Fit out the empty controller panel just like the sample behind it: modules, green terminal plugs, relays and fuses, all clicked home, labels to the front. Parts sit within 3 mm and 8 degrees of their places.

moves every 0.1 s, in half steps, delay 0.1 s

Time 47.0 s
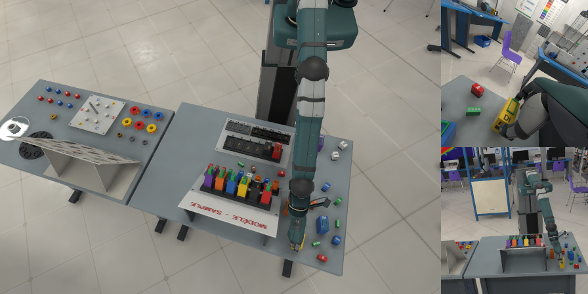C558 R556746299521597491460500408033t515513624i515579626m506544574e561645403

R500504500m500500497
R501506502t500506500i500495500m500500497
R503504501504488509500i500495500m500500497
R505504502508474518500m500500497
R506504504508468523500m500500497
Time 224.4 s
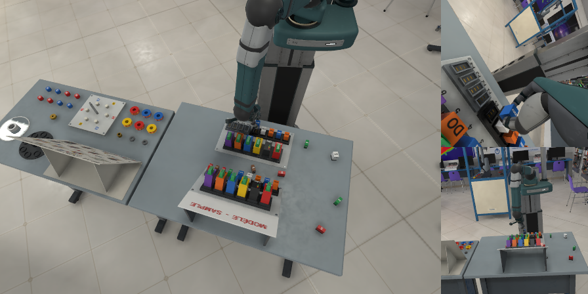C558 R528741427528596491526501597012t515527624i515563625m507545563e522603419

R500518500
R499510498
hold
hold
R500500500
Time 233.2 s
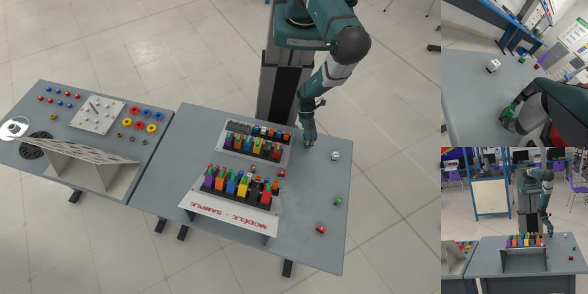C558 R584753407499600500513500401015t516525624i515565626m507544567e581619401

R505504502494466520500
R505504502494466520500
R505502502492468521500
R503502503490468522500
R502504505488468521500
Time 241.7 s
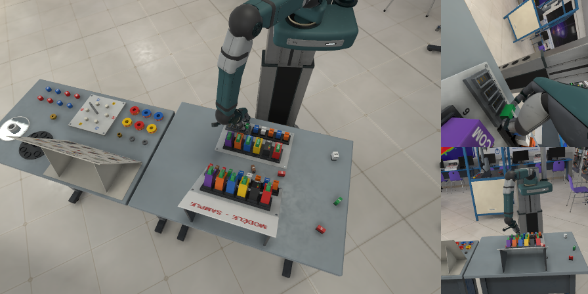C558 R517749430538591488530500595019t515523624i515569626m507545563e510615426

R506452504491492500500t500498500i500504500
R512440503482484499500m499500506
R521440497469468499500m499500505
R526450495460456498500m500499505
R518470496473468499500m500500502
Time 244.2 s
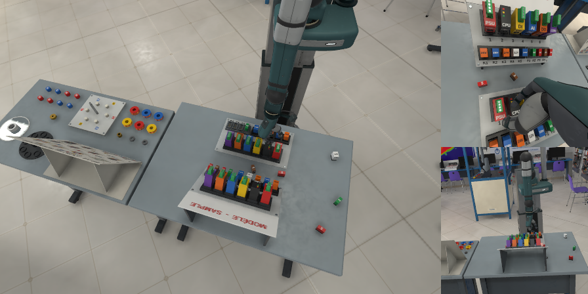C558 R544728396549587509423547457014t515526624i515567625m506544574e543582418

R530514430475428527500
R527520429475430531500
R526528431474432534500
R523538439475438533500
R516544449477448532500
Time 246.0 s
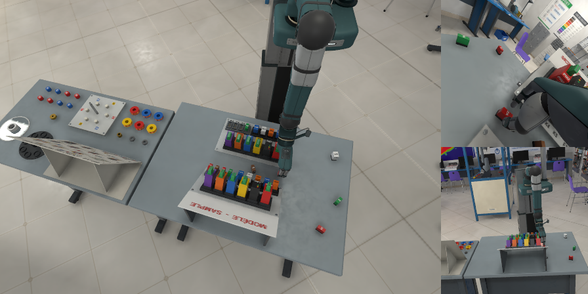C558 R551749370499600500482500402014t515526624i515567625m506544574e554608404

R498526501t500506500i500494500
R498524501t500505500i500494500
R500516500t500504500i501494500
R500510500t500502500
Rt501504498i501495498m500500499
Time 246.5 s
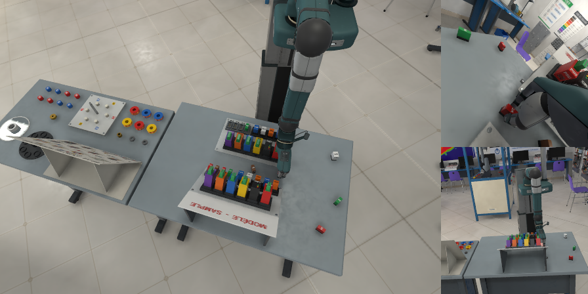C558 R551754370499600500482500402003t515534625i515560626m506544574e554613403

Rt501506498i501495498m500500497
R500504500t501508498i501494498
R500504500501498502500m500500497
R504504498501486508500t501507499m500500497
R507504497503476516500m500500497
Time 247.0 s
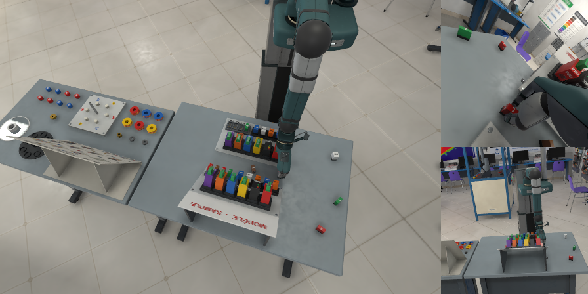C558 R551755370497600500484500401002t515534624i516559626m506544571e554614403

R509504496502470519500
R511506495501468522500m500500497
R512506497499468522500
R510506498499468522500
R511506500497470523500
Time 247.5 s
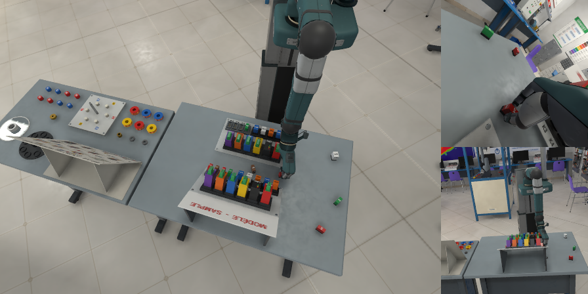C558 R552755368479598497511500401002t515534625i516559626m506544567e557615402

R513506499495470522500
R513506499495470522500
R510506498493470523500
R508508499491472524500
R509508500491474524500
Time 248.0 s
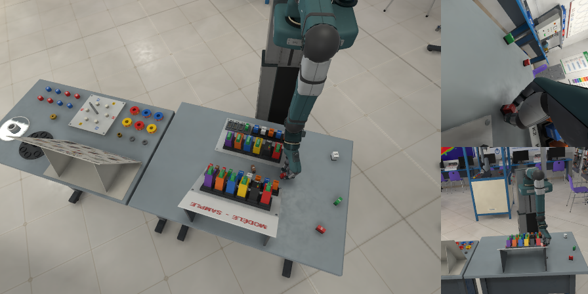C558 R554755367463592486534500406002t515534625i516559626m506544567e560617401

R509506500489474525500
R511504500487474524500
R509506500485476524500
R509506500485478524500
R507506501487484519500
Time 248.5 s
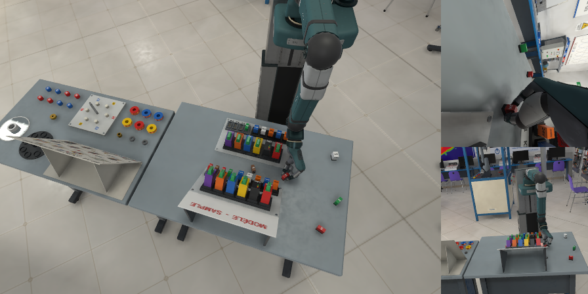C558 R555756367450580467555500416001t515535625i516558626m506544567e563623401

R504506500489488514500
hold
R502502499
hold
hold
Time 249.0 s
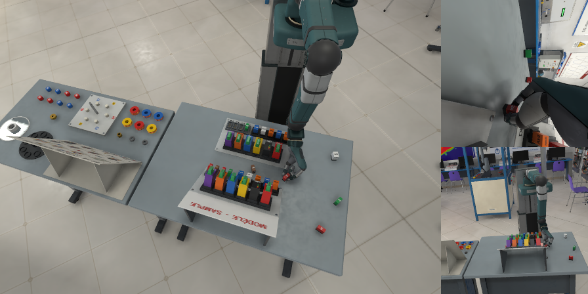C558 R556756366445571456562500422002t515534625i516559626m506544567e564628401

R500498500t502505498i500496499
R500496500t501502500i500499500
R500496500t500499500i500501500
R501494502t499497500i500503500
R502486504t500495500i500505500
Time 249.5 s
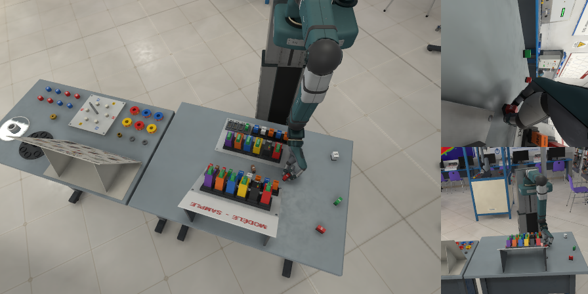C558 R557755366445571456562500422005t515532625i516561626m506544567e564627401

R504478505501502497500t500484499i500516499m500500502
R504474505500510485500t500486499i499514499
R504474505500522471500t500491499m500500502
R499476503499532459500i499503500m500500506
R496478500500540452500
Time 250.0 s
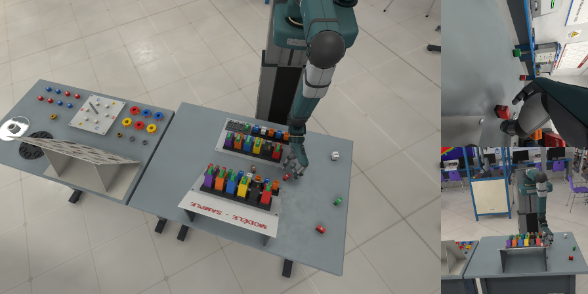C558 R558750368452579462553491416026t515518624i515576625m506544569e564621401

R491484500499546445500
R490488498499548444500i500499500
R488492499499550444500
R486494498497550444500
R487496499497550444500
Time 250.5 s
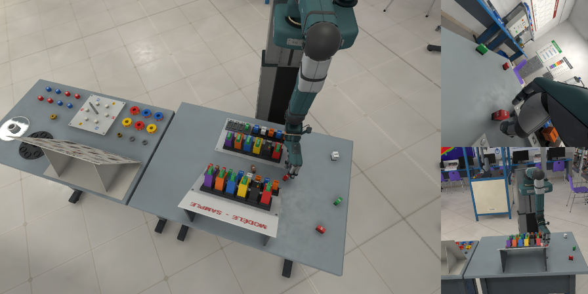C558 R556747368487596476498475403027t515518624i515575625m506544574e559615402

R487498499497550444500
R487500499495550445500
R485502500494550448500
R487504501496548451500
R490506502495542456500
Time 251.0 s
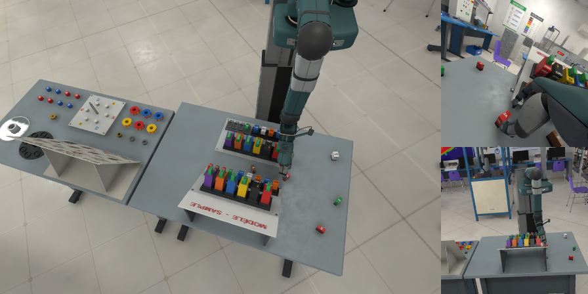C558 R555747367520594471450484415027t515518624i515575625m506544574e555615402

R492506501495534465500
R494506501497526473500
R496506500498520481500
R497506499499512487500
R500506500499506494500
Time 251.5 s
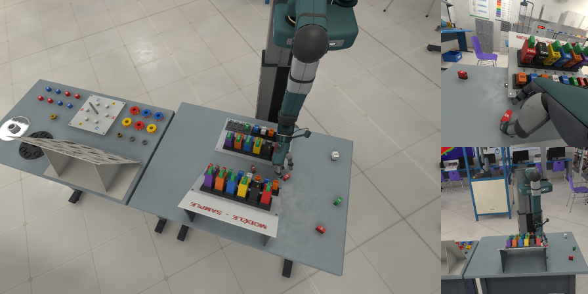C558 R554748367535585461427499431027t515518624i515575625m506544574e553617403

R500506500
R500504500
hold
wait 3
R502506499t500504500i500495500
R504514498
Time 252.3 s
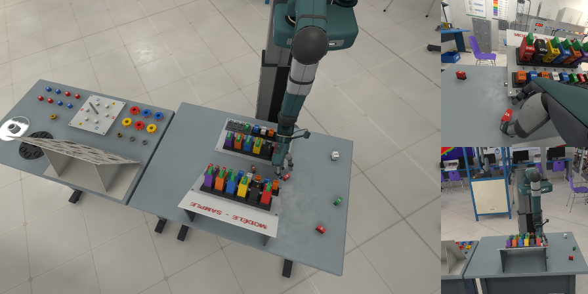C558 R554749367536584460426500432027t515518624i515575625m506544574e553618403

R504516498500498500500t500504500i500495500
R504516498t500504500i500495500
R502512499i500495500
R501506497t500503500i500495500
Rt500504500i500495500
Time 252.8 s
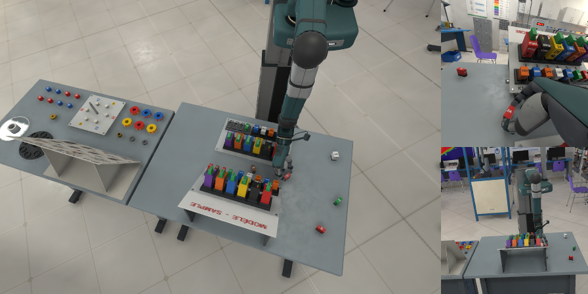C558 R555753367536584461427500432017t515523624i515568625m507544574e554622402

Rt500502500i500498500
R498502501t500504499i501495498m500500497
R500504500503498501500
R502504499509490509500t500507499i501494499m500500497
R501502497516480517500m500500497
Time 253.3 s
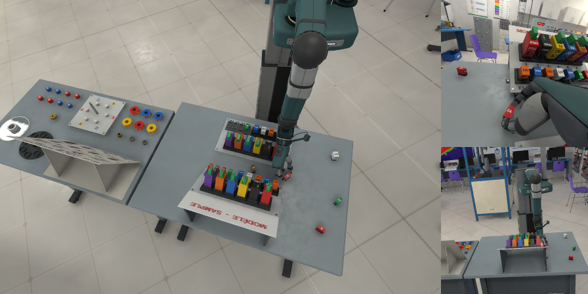C558 R555753366536585462428500431015t516524624i515566625m507544571e554622402

R502500495518476520500t499506499m500500497
R502500495518474520500m500500497
R503500497516472521500
R503502497516470521500
R505502496514470522500
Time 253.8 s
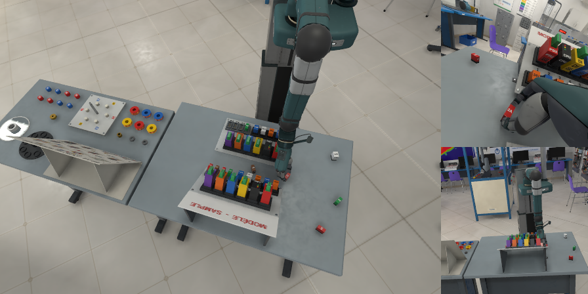C558 R555753366524596485448500415015t516525624i515566626m507544567e555616402

R505502496512470521500
R505502496510470522500
R505502498510468522500
R505502498508468523500
R504502498505468522500
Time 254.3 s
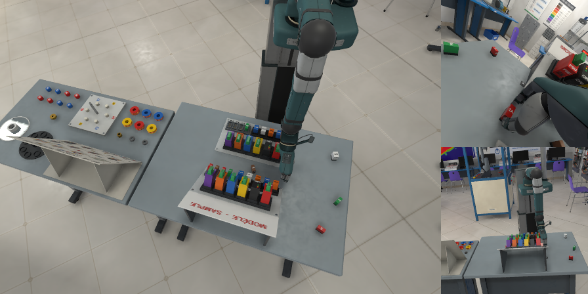C558 R555753366509600497471500404015t516525624i515566626m507544567e556613402

R504504500505468522500
R504504500504468523500
R506502499502466523500
R506504499502468523500
R504504500499468522500
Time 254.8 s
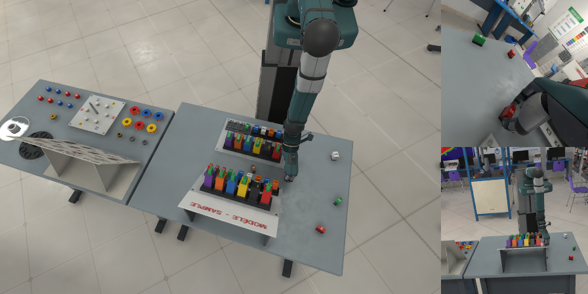C558 R556753366489599500500500400015t515525624i515566626m507544567e558613402

R505504502497468523500
R505504502497468523500
R505504502496470524500
R503504503494470525500
R504506505492470526500
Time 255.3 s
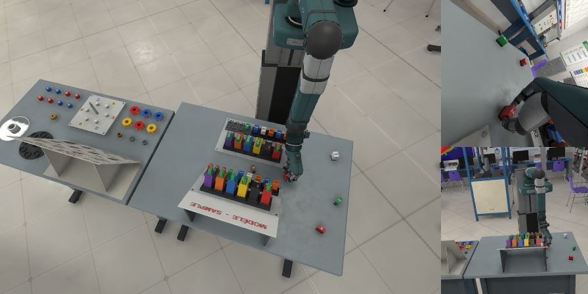C558 R556754366470595491527500404015t515525624i515566626m507544567e561614402

R504506505491472524500
R504504505489474525500
R502504504489478520500t502505499m500500499
R501504502494484516500
R501504502497492508500
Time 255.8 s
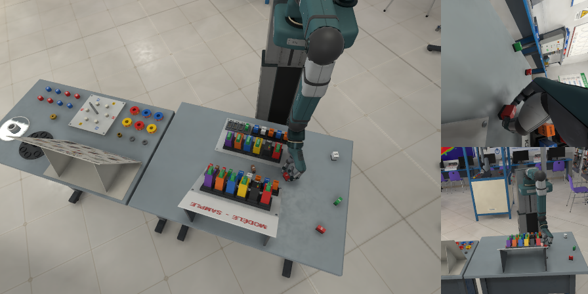C558 R556754366454585474549500413015t515525624i515566626m507544567e563619401

hold
hold
hold
R497488503t501511498i501489497
R494470507t502518496i503481494
R488448512498502501500t502523494i503477492m500501498
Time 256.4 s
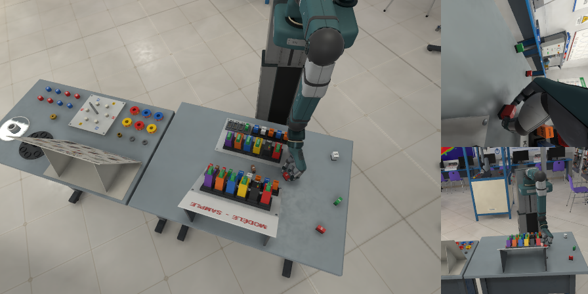C558 R556752367454584473550500413014t515525624i515565626m507544566e563616401

R481432522500506500500
R467420539501510497500t502523493i504478492m500501498
R454416558501516497500m500500498
R440426580501522497500
R428442598502528495500
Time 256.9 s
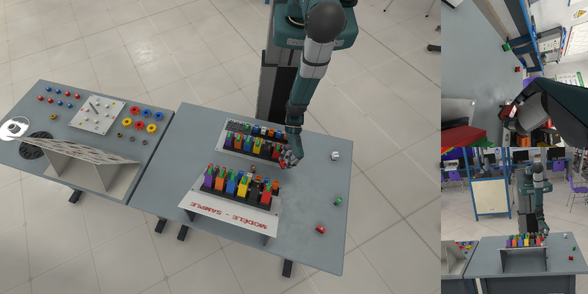C558 R550735375453585477544500410014t515526624i515565625m507545564e558600405

R422464608502534495500
R419478612501536497500
R416490615501540497500
R417498617503542497500
R417512617502546495500
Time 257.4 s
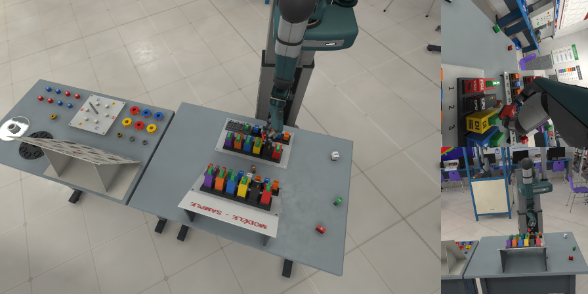C558 R531726403452587492516499401014t515526624i515565625m507545563e539593413

R420524613500548496500
R430544598500544496500
R445560578501534497500
R464566551500522500500
R480562529500512500500
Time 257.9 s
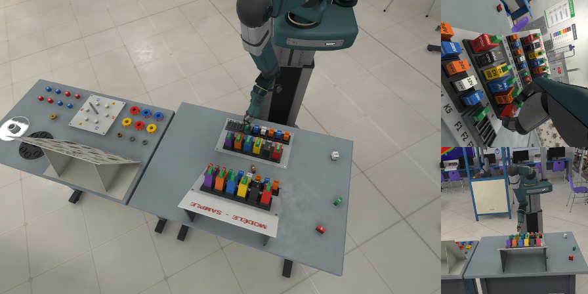C558 R513734428456589510478500402014t515526624i515565625m507545563e514605425

R491548513
R496534506500502500500
R499520503
R500510500
R500504500
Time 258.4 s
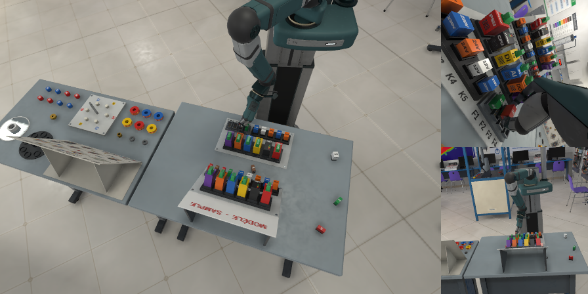C558 R511745432457589512472500404014t515526624i515565625m507545563e509618427

R500502500
hold
hold
hold
R501502497503498501500
R502504495504494500500
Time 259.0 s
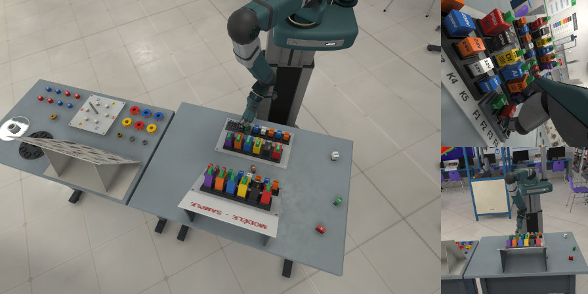C558 R511746432457589512473500404014t515526624i515565625m507545563e509618427

hold
R500504500
R500508500
R500510500
R500512500
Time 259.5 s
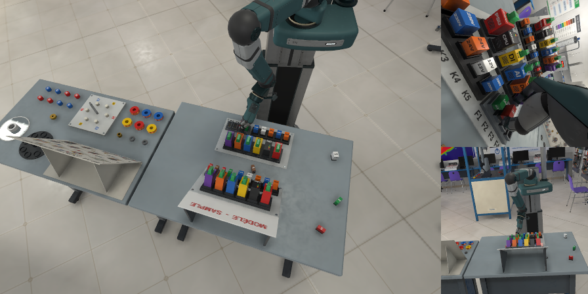C558 R511748432456589513475501403014t515526624i515565625m507545563e509619427

R500516500
R501518502
R503518501
R502516499t505522494i504477492
hold
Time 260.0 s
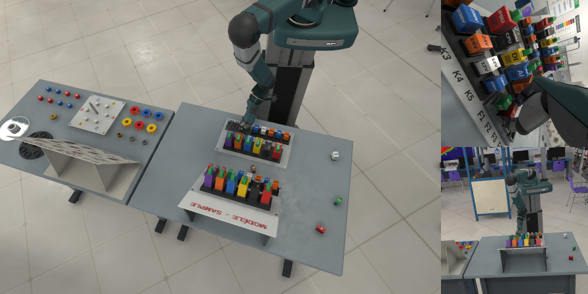C558 R511750432456589513475501403013t513527624i515565625m507545563e509621427

R500502500
R500498500
hold
R501500502500500500500
hold
hold
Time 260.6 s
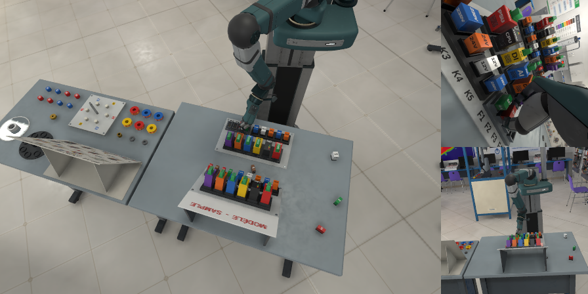C558 R511750432456589513475501403014t514526624i515565625m507545563e509621427

R500500500t503517495i502483494
R500498500t501506499i501494499
R500496500t500499500i500501500
R500494500t500497500i500503500
R500484500t500496500i500505500
R500472500t500492500i500510500m500499505
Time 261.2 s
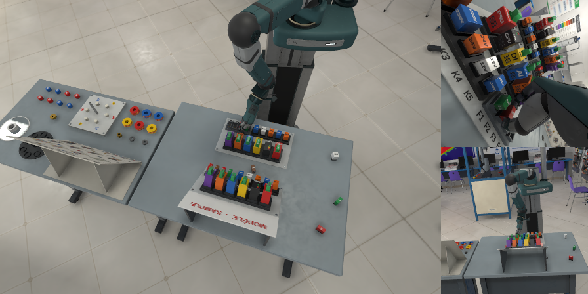C558 R511749432456589513475501403018t514523625i515567626m507545563e509621427

R501454497500498500500t500494500i500508500m500498507
R503438488500496500500t501498500i500504500m499499508
R511428462500488500500m499500506
R519430436500482500500m500501504
R527446409499476498500
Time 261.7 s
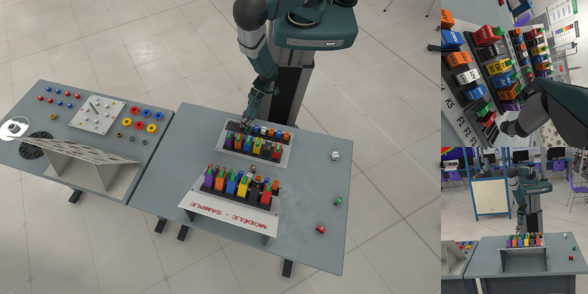C558 R512734426456589510481501402026t515518625i515576626m506543572e513606426

R534468390499472498500
R536486381497472499500m500500501
R537498378497474499500
R534514377499476498500
R530528383499480498500
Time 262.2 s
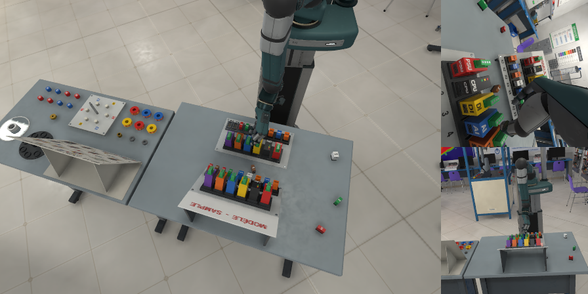C558 R521729397455589498505500400026t515518625i515576626m506544574e532592417

R521548405499486498500
R511562427499492498500
R502564455
R497558479
R497544493
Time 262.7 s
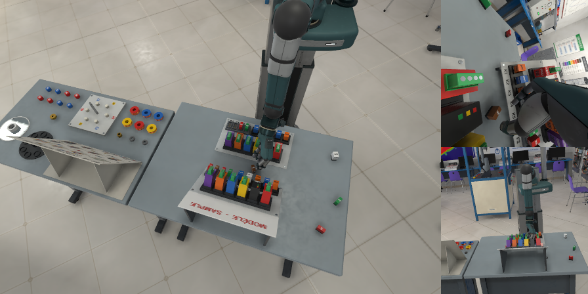C558 R523742377457590495514501401026t515518625i515576626m506544574e539603410

R497530497
R497518499
R498510501
hold
hold
